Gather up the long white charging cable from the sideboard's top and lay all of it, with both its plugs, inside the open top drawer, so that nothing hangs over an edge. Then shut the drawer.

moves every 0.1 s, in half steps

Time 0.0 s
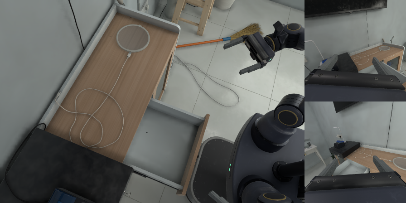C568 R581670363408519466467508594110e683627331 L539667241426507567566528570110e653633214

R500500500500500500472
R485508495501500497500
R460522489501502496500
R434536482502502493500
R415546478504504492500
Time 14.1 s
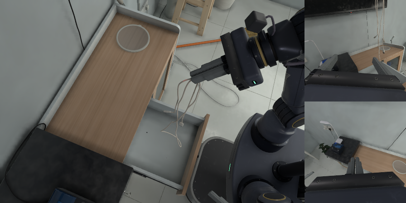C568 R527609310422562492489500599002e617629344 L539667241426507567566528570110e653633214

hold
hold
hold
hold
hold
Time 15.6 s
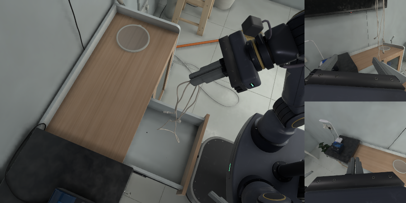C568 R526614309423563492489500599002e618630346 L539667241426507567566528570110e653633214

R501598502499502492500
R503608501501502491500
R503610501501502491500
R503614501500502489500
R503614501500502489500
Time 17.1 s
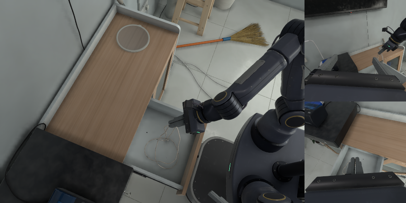C568 R526703310436577496495500600003e620634362 L539667241426507567566528570110e653633214

R500612500501500496500
R500608500
R500606500501500497500
R503612501
R501612502499500498500
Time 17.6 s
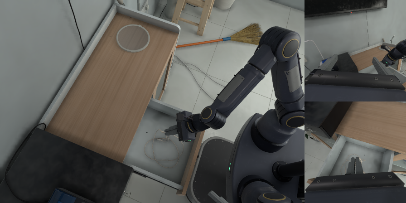C568 R526733310439579497495500600003e607641359 L539667241426507567566528570110e653633214

R502610499499500498500e435550496
R501610502
R501612502
R500606500500500500500
R500606500
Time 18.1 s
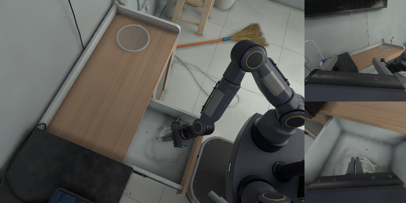C568 R525762310440580497495500600002e589657359 L539667241426507567566528570110e654633214

R501596502500500500526
R501574502
R500552500
R500526500
hold
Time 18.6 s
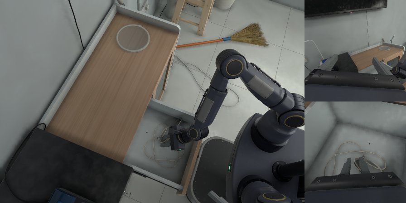C568 R525778310440580497495500600029e580673360 L539667241426507567566528570110e653633214

hold
hold
hold
hold
R506494500
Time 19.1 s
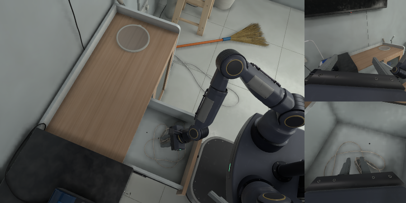C568 R525778310440580497495500600028e580673360 L539667241426507567566528570110e653633214

R526474501
R549450499
R564428496501498502500
R569420492
R567418486500498500500
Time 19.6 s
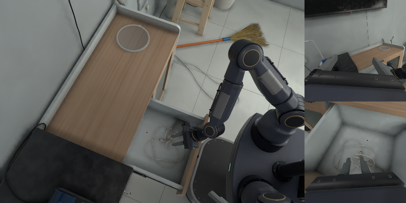C568 R539762309439579496494500600028e589660362 L539667241426507567566528570110e653633214

R562422482
R550434480499498498500
R536450481
R519474489
R507490495
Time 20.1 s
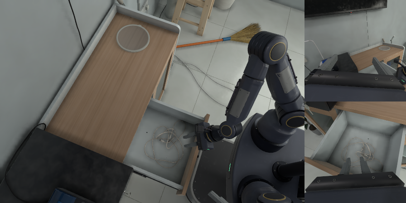C568 R549749305440580495493500600028e600646359 L539667241426507567566528570110e653633214

hold
hold
hold
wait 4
R521494492500498500472
R543488482
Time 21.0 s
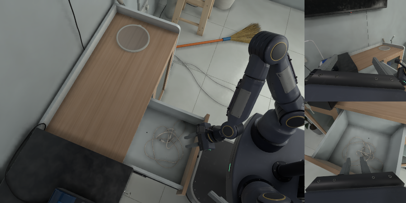C568 R551748303440580495492500600028e600645359 L539667241426507567566528570110e653633214

R559486474
R566490472
R569498466500498500500
R566508465
R559526468
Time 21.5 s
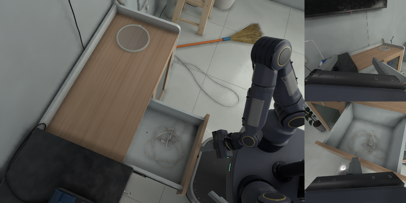C568 R568748295440580494491500600000e600643352 L539667241426507567566528570110e653633214

R548540474
R529556485
R509562497
R484552508
R465534515500498500500
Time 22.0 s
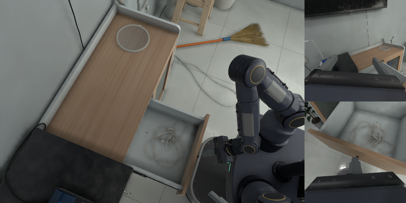C568 R570762293440580494491500600000e585655343 L539667241426507567566528570110e653633214

R454518521
R447506524
R426500531501498504500
R409500537500498506500
R398500541500498506500
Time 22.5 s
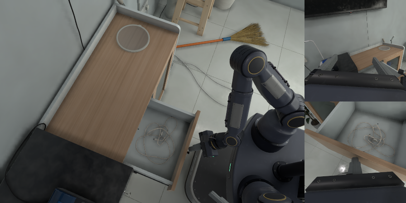C568 R554763300439579492488501599000e587656353 L539667241426507567566528570110e654633214

R392500543500496506500
R390500544500496506500
R394500543500496506500
R394498543500498506500
R394498543500498506500
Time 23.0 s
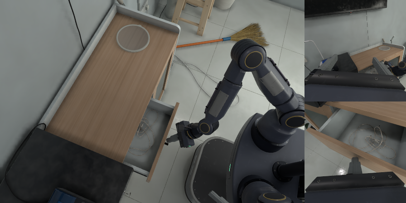C568 R529764310437577489483501599000e589658360 L539667241426507567566528570110e653633214

R392498543500498506500
R396498542500496506500
R406498539500496506500
R414496533
R435496526499500504500
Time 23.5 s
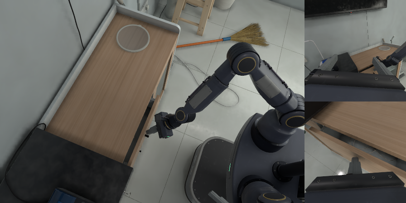C568 R506764319435575486480501598000e586661358 L539667241426507567566528570110e653633214

R450496520
R467496514
R477496508501500504500
R483496506
R483496506
